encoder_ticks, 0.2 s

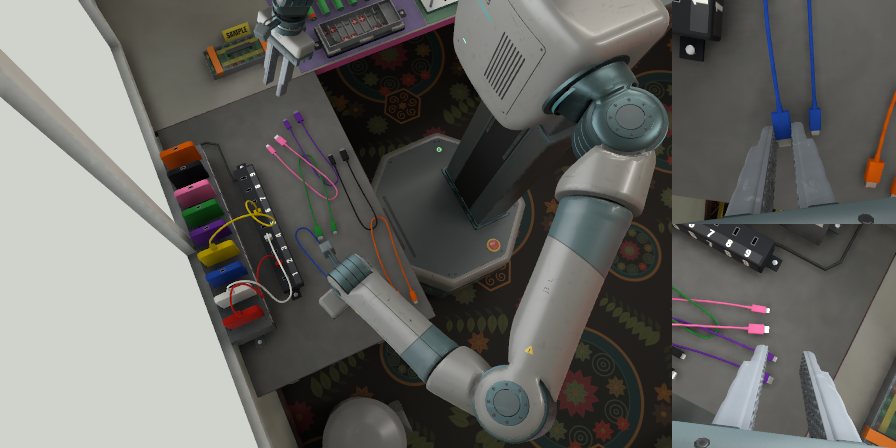R joints 82 65 -103 142 54 -71 64, 459 -269 170, 32 11 -94, 32 -95 0, 33. L joints 78 45 -110 113 70 -68 0, 508 235 41, 0 0 -100, -96 -29 0, 16. Torso joints 802. Base. Camera 609 388 1226, -12 -27 -96, -91 42 0
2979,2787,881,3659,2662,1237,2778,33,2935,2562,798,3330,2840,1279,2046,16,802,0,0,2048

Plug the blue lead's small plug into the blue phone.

2960,2691,892,3661,2630,1185,2885,35,2986,2625,819,3396,2887,1287,2029,0,802,0,0,2048
